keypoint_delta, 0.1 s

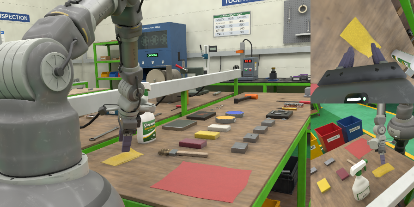R -127 296 1069, -20 92 35, -25 -39 89, 52. Camera 1213, -1 14 99, 100 5 0

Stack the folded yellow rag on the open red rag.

R484495502511501482535513491
